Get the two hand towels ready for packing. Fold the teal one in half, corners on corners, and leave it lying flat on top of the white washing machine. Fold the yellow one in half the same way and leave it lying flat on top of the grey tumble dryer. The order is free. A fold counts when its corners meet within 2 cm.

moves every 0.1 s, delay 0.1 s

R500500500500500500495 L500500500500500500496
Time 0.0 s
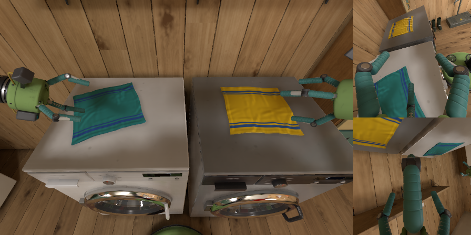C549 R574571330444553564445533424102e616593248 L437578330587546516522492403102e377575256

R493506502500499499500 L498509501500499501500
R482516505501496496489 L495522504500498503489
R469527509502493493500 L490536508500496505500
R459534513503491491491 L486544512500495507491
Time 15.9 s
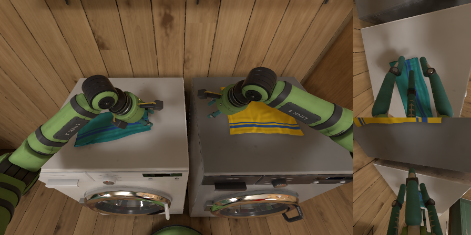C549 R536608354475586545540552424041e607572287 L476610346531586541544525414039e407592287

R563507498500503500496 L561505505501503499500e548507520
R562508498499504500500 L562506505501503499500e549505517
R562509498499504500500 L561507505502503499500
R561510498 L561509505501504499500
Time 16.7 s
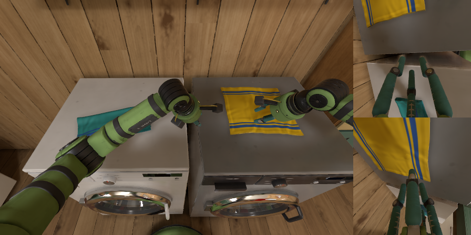C549 R584616353480586547534551421037e624563261 L524617351535585539536526411036e447593300

R560516498500503500500 L559516505501504498500
R558518498499503499500 L557517505501503498500e544487501
R555518498499503499500 L554518504501503498500e540479504
R548518499500503499500 L547518504e535475504
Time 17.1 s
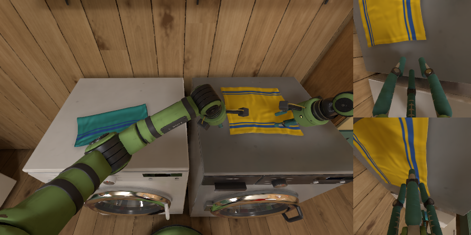C549 R603621352481586547531550419037e626562257 L543621352538584539533527410033e460590300

R541517499500503500500 L539516504501502499500e533479500
R532515499 L530514504501502499500
R523512499 L523511503
R513507499 L513507502
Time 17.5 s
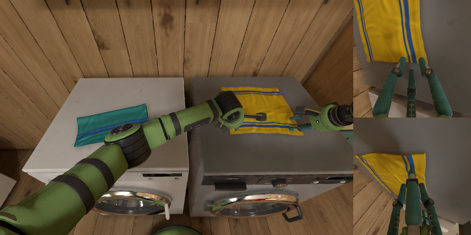C549 R619627352483587547528550418037e626563256 L559627353539583539531528409033e473582300

hold
hold
L499501500
hold
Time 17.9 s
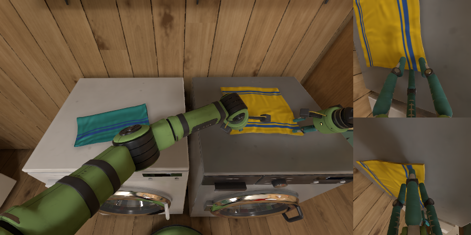C549 R623629351483587547528550418037e626563256 L562629354540583539530528409033e477581299

R501500501
R501502502 L500502500
R501503503 L500503501
R500505502 L500505501e500496501
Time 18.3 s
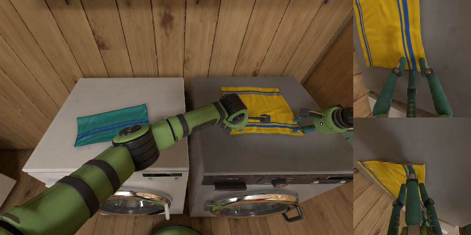C549 R623629352483587547528550418037e626563257 L562629354540583539530528409033e477581299

R501506501 L501506500e500495502
R500507500 L500506500
R500507500 L500507500
R499507500 L499506501
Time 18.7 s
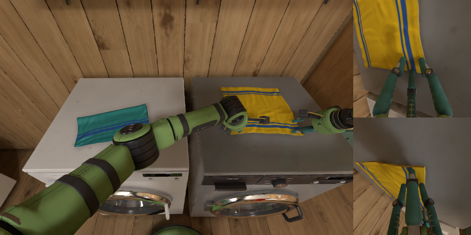C549 R623631352483587547528550418037e625565258 L562631354540583539530528409033e477580299

R500507500 L500507500
R500507500 L500507500
R500507500 L500508500
R500500500 L500500500
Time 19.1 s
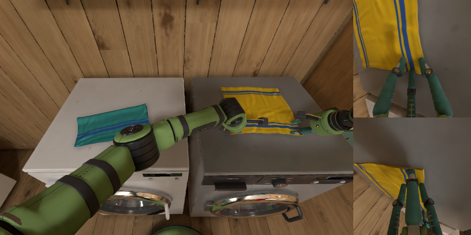C549 R623633352483586547528550418037e625565258 L562633354540583539530528409033e478581299

hold
hold
hold
hold
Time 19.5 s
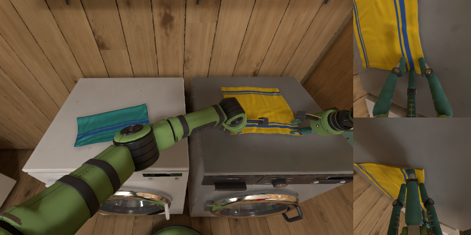C549 R623633352483587547528550418037e625565258 L562633354540583539530528409033e477581299

hold
R501502500 L501502500
R501503500 L500503500
R501503500 L500503500
hold
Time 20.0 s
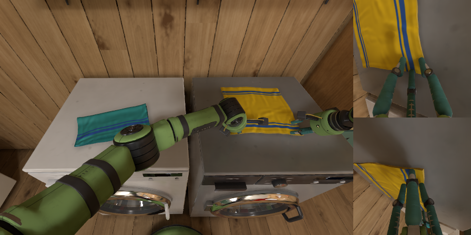C549 R623633352483586547528550418037e625565258 L562633354540583539530528409033e478581299

hold
R499505499 L501505500
R498507498500500499491 L502507499500500500490
R496508498 L502507499500500500490
R496508498499500499484 L502508499499500500490
R496508499499500500500 L502507500499500501493
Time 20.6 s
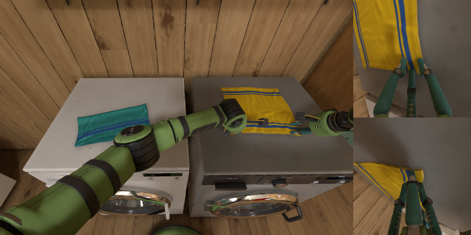C549 R623634352484586548528551419028e626565258 L563634354541582539530529409024e478581299

R497508499499500500491 L502508500499500501490
R497508499 L502508500500500501493
R498507500
R498507500499500500495 L501507501499500500495
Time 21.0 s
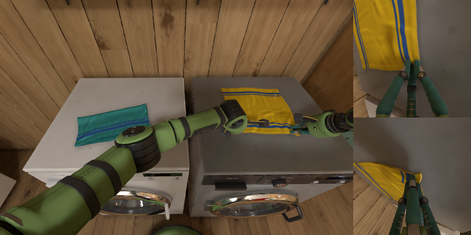C549 R622634351485586548528550418011e626565258 L563634354540583539530528409010e479581299

R499507500499500500495 L501507501499500500495
hold
hold
hold
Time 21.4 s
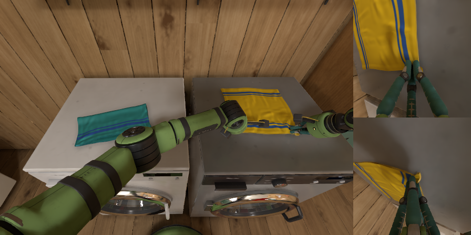C549 R621634351485586548528550418006e626565257 L563634353541582539530528409006e479582299

R500506501499499500490
hold
hold
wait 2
R498495490 L499494491
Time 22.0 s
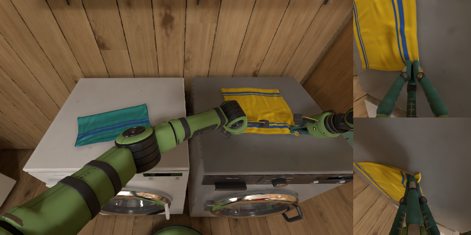C549 R621634351485586548529550418005e626565258 L563634353541582539530529409006e479582299

R496482479500500501500 L497482480
R495467467 L496466468
R493455461501500501500 L493455462
R492451458 L492451458
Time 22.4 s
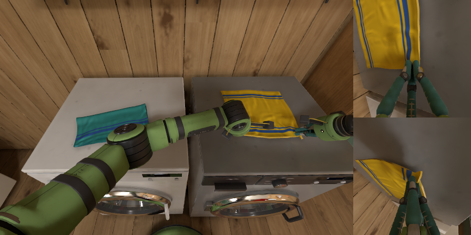C549 R619627342484586548528550418005e627559249 L562627345540583539530528409006e473582300

R492452458501500501500 L492452459
R492454459 L494454459500500500500
R493455459501499502500 L495454459500500499500
R493454459502499502500 L494455459
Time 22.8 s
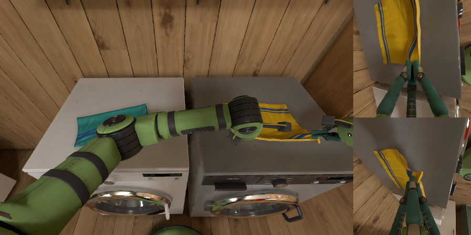C549 R617610327484586549528551419005e628542234 L559610330541582539530528409006e468578304

R493454459 L493454459501500499500
R493453461502500501500e482477452 L493453461e506474506
R493453463502500502500 L494452463e506462508
R494450468503500502500 L495449469501500499500e504448509
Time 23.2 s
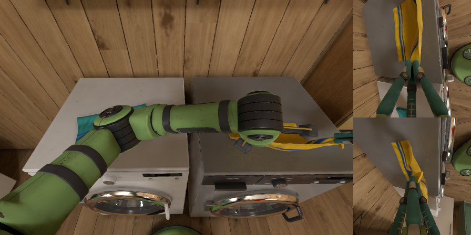C549 R615593313483584551527554420005e623530218 L557593316542581540531529409006e469572306

R495448473503499502500 L496447472e503441507
R496445481504499502500e488498480 L496445480501500499500e501439503
R497445488504499502500e489498481 L497445487501500499500e500441499
R499447496504500502500 L499448496501500499500e497447497
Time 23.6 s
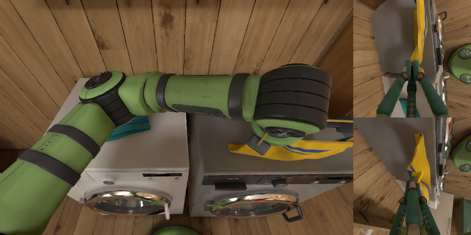C549 R613575304482582555526558423005e616527204 L555574307543580541531530410006e469553309

R499454503504500501500 L500455504501500499500
R500472514503500501500 L500473514
R500494522 L500494521
R501514526 L501514525
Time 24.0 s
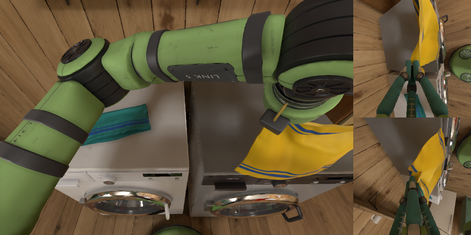C549 R613560305481579558525561425005e615525203 L555560309544579542531531410006e469538308

R502523526500500500500 L501524526
R501526525 L501526526
R500524527499500499500 L500524527
R500520532 L500520531
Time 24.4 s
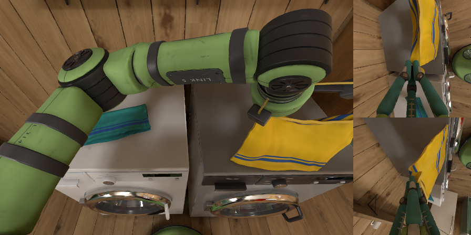C549 R613568314480579557525561425005e619526210 L556568318544579542531531410006e466542309

R501516538499500499500 L500517538
R501514543499500499500 L501514543
R501512546498500499500 L501512546
R501512548498500499500 L501512547
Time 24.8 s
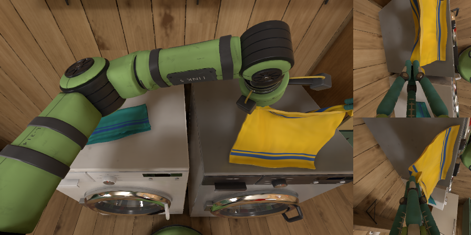C549 R613574328481581556526559424005e625530224 L556574331544579542531531410006e464547310

R501513549498500499500 L501513548
R502517548 L501517548
R502521548498501499500e491573565 L501520548
R502526547498501499500e483554561 L501526546
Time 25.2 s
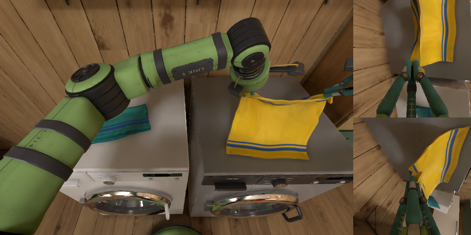C549 R614579346481582554527557422005e629551246 L556579349544579542531530410006e464550310

R499529546498500498500e480535553 L501530544501500499500
R499536540498500498500e480527542 L500537539
R500541535499500498500e482522531 L501541534
R501543526e487517519 L501543525
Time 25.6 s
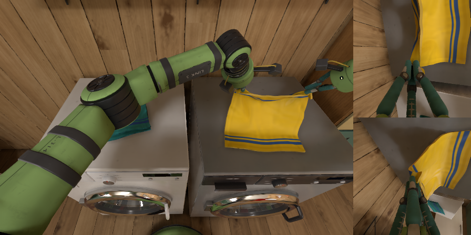C549 R614591362482584551527554420005e622567266 L556591365544579542531530410006e469554308

R502541518500500499500 L502541518
R501534511 L501535510
R500526507500500499500 L501527506
R500515503 L500516503
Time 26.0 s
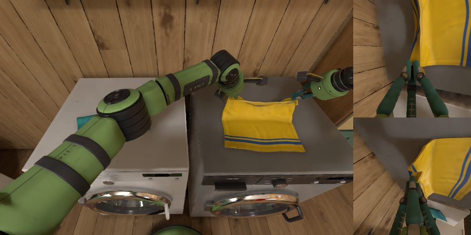C549 R614605368482585550527553420005e617573272 L556605371545579542531531410006e474561306

hold
R501501500
hold
hold
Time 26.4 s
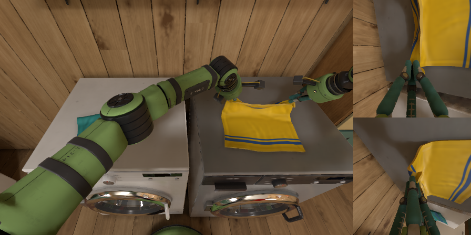C549 R614608369483585550527553420005e617574272 L556608372545579542531531410006e475563305

hold
L500500500
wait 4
R500502489 L499506492
R500505478499500500500 L498512482499500501500
R501511465498501499500 L497519470498501502500
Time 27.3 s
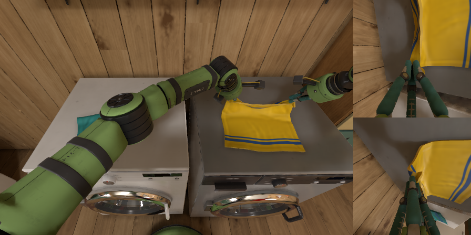C549 R614608368483585550527553420005e617574271 L556608371545579543531531410006e475563305

R501514459497502499500 L497521464497502503500
R501518456497503499500 L496525460496503504500
R501520456497502500500 L495526460496503504500
R500521458497502500500 L495525461497502504500
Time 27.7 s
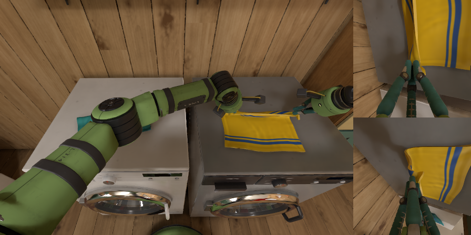C549 R614613355486586548526551418005e624570257 L555616360543581539529529409006e468568307

R500521461497502500500 L496524463497502504500
R500518466 L496520467
R501516471498501500500 L497517472
R502513477499500500500 L497513478
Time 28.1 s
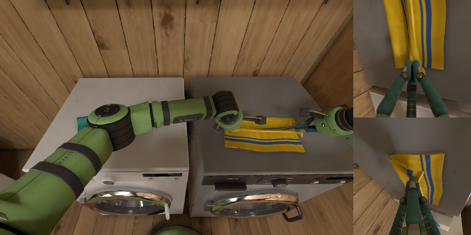C549 R614621340487588546524548416005e629555246 L554624346540584535525527407006e464573307

R502510482499500500540 L498510483499500500540
R502505489500500500540 L498506490499500500540
R502502495500500500539 L500502495499500500540
hold
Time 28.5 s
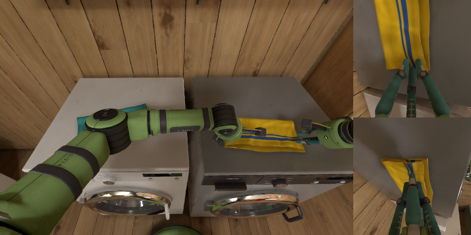C549 R614624333487588545524547415029e629545244 L553628339540585535525526407028e461576306

hold
hold
hold
hold
R501489500 L496486500
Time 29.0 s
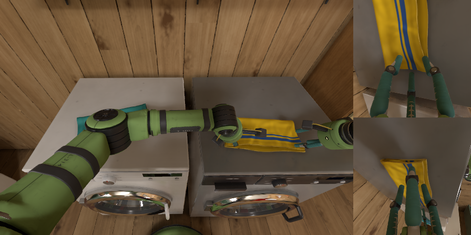C549 R615624333487588545524547415050e629545243 L553628339540585534525526407050e462576306

R502477499 L490471499
R504464497 L481456498
R505459494 L471452495
R507458492 L462453494
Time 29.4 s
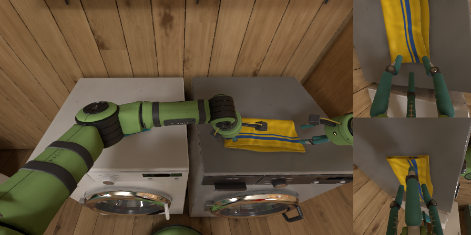C549 R615616332487588545524547415050e628540242 L549618338540585535525526407050e458572308

R509461491 L455459493500500501500
R510465490 L449467493
R512468490 L445473492
R512470490 L444477492
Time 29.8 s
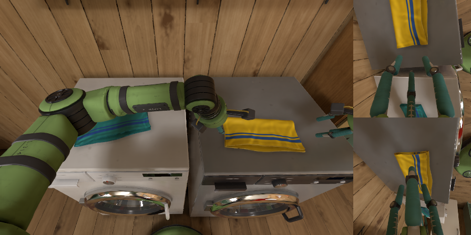C549 R619602329487588545524547415050e626530237 L532603335540585535525527407050e443565311

R511472490 L446479492
R510475491 L453480493
R509478492 L460482494
R507482494 L469484495
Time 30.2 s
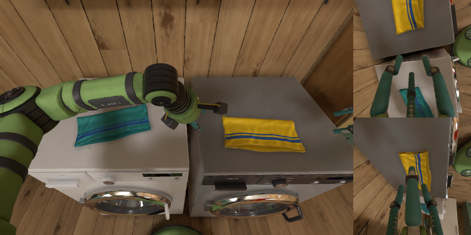C549 R623592325487588545524547415050e624525232 L514595333540585535525527407050e424561308

R505486496 L477487497
R503491498 L487492498
hold
hold
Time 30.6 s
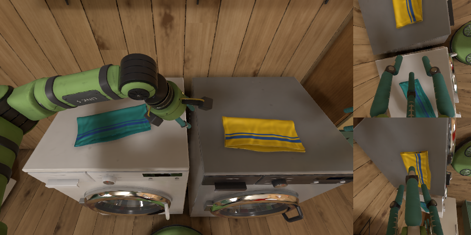C549 R625587324487588545524547415050e623523230 L506591331540585535525526407050e416559305

hold
hold
hold
hold
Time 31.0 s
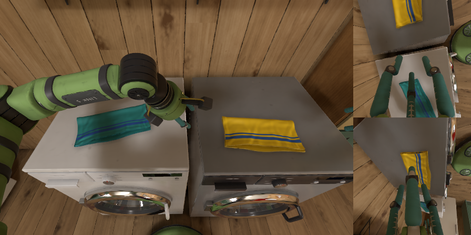C549 R625587324487588545524547415050e623523230 L506591331540585535525526407050e416559305

hold
hold
hold
hold
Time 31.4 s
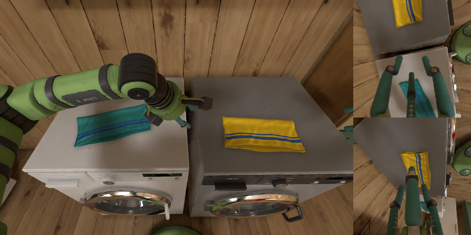C549 R625587324487588545524547415050e623523230 L506591331540585535525526407050e416559305

hold
hold
hold
hold
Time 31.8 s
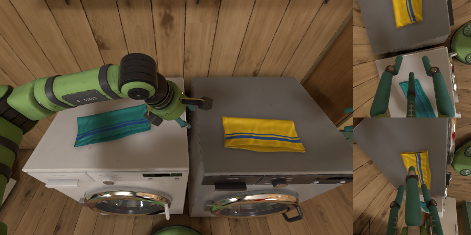C549 R625587324487588545524547415050e623523230 L506591331540585535525526407050e416559305

done
